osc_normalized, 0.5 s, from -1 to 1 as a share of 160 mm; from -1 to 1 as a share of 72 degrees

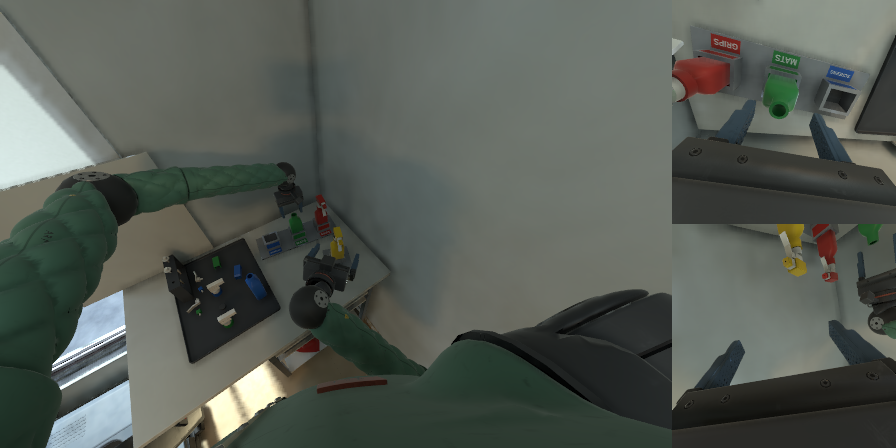R 491 -132 348, 78 -52 -36, 56 83 0, 110. L 864 -38 181, 1 0 -100, -16 99 0, 71. Base. Camera 138 -24 900, 63 -19 -75, -29 -96 0

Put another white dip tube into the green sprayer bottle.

[-0.001, 0.007, 0.001, 0.000, 0.000, 0.000, -1.00, -0.144, 0.576, 0.332, 0.002, 0.003, 0.017, 0.55, 0.000, 0.000, 0.000]
